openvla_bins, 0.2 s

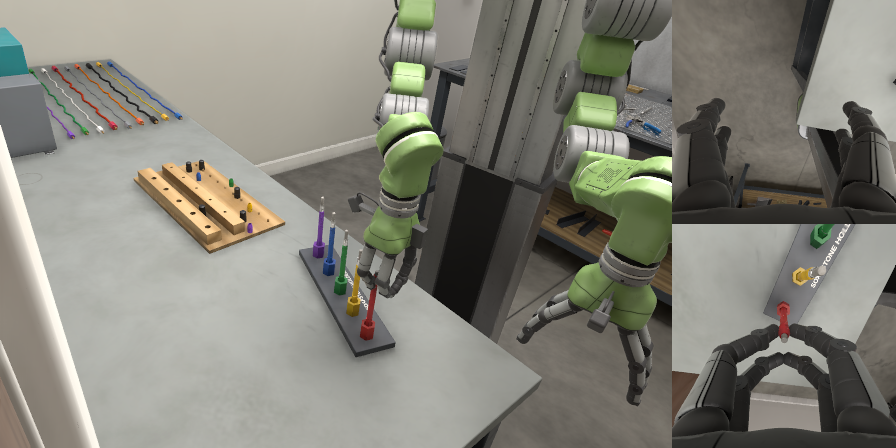R 81 101 820, -8 84 54, 64 -37 67, 8, tips 18 -11 146, 18 12 146, -18 5 144, -18 -7 144. L 339 183 677, -8 84 54, -76 -40 51, 126, tips 18 74 147, 18 -74 147, -18 -74 147, -18 74 147. Base. Camera 670, 8 -84 -54

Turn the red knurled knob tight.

123 130 124 119 203 175 0 128 128 128 128 129 128 128 129 128 128 128 128 128 128 128 128 128 128 255 128 128 128 128 128 128 128 128 128 128 128 128 128 128 128
